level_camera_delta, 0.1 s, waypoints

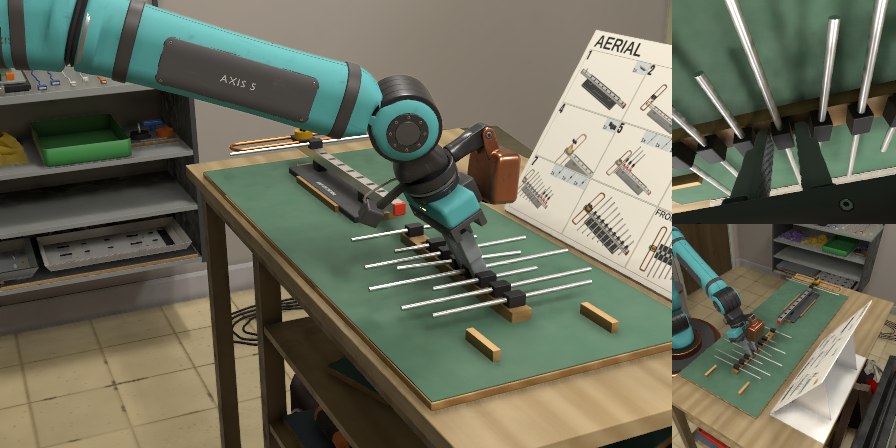R 161 459 1083, 41 90 17, -38 0 92, 21. Base. Camera 502, -1 35 94, 100 3 0

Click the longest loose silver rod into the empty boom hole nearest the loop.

R500500500500499499479 B500500500
